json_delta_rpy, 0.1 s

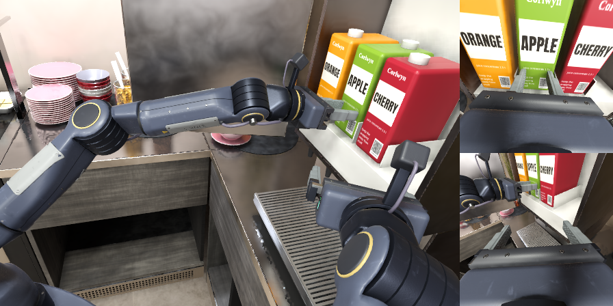R 381 -375 413, 94 19 -29, 20 -98 0, 110. L 628 -307 418, 70 -70 -15, -71 -71 0, 43. Camera -23 -356 688, 75 36 -56, 48 -87 8

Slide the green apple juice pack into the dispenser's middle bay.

{"left": {"position": {"x": -9.5, "y": 9.0, "z": 0.1}, "grip": 0.75}}
